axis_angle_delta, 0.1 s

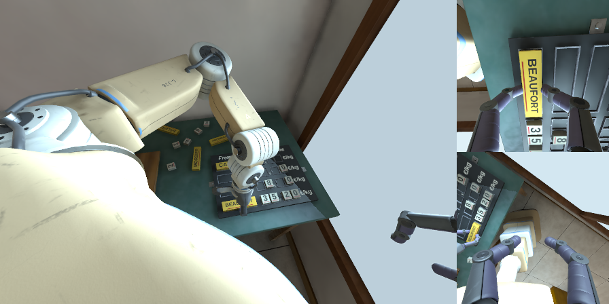R 293 -182 1134, 0 0 -100, -18 -98 0, 40, tips 0 -29 146, 0 28 147. L 243 138 888, -1 -1 -100, 65 76 -1, 26, tips 0 20 144, 0 -22 145. Base. Head 40 52. Camera 73 47 1432, 47 39 -79, 64 -77 0

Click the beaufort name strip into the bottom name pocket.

right position: 0.1 0.0 0.0; gripper: 4.0; thumb: 0.0 0.0 0.0; index: 0.0 0.0 0.0
left position: 0.0 0.0 0.1; rotation: 0.86 -0.48 0.16 0.3; gripper: 2.8; thumb: 0.0 0.4 0.0; index: 0.0 -0.2 0.0
base: 0.0 0.0 0.0
